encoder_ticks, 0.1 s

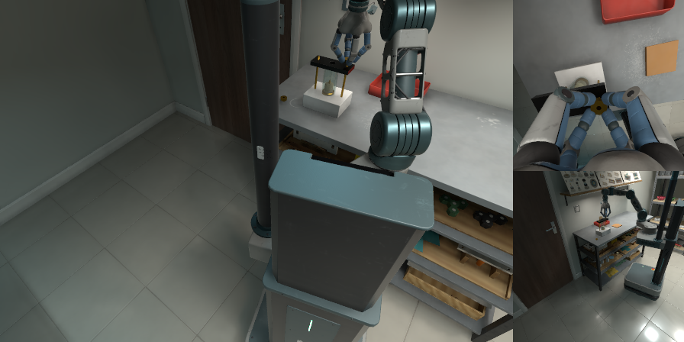R joints 36 -56 28 62 -31 90 -147, 586 83 1079, 0 0 -100, -95 -31 0, 21, tips 0 -20 156, 21 0 156, 0 20 156, -20 0 156. Torso joints 576. Base. Camera -452 12 1564, 63 28 -73, 36 -93 -5
2457,1415,2362,2754,1692,3075,377,21,0,-20,156,21,0,156,0,20,156,-20,0,156,576,0,0,2048

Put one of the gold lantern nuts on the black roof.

2483,1386,2382,2736,1682,3073,391,6,0,-11,152,6,0,149,1,5,148,-8,0,150,576,0,0,2048
